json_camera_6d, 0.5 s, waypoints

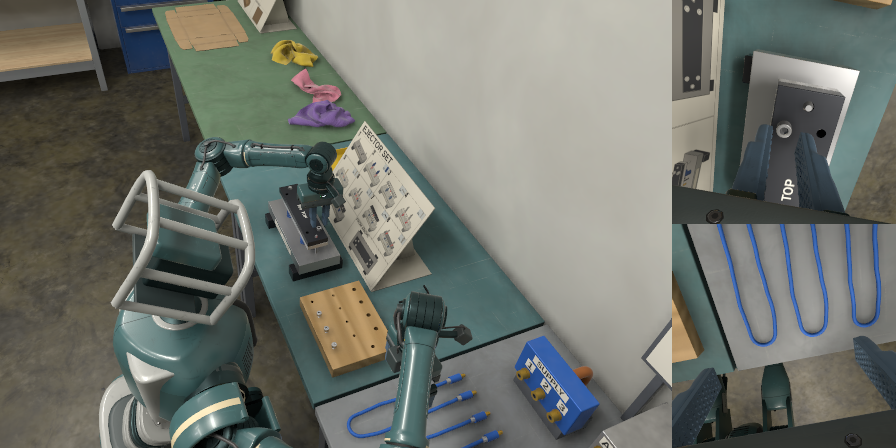R 130 294 1004, -5 73 69, 40 64 -66, 110. L -45 -8 1439, -5 73 68, -94 20 -28, 21. Base. Camera 1140, 5 -73 -68
{"right": {"position": [0.130, 0.294, 1.004], "rotation": [0.917, -0.240, 0.317, 0.395, 0.644, -0.655], "gripper": 0.110}, "left": {"position": [-0.045, -0.008, 1.439], "rotation": [0.336, 0.657, -0.675, -0.941, 0.195, -0.278], "gripper": 0.021}, "base": [0.000, 0.000, 0.000]}

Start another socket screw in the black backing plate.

{"right": {"position": [0.131, 0.294, 1.004], "rotation": [0.917, -0.240, 0.317, 0.395, 0.644, -0.655], "gripper": 0.110}, "left": {"position": [-0.044, -0.001, 1.410], "rotation": [0.666, 0.534, -0.521, -0.744, 0.429, -0.512], "gripper": 0.026}, "base": [0.000, 0.000, 0.000]}
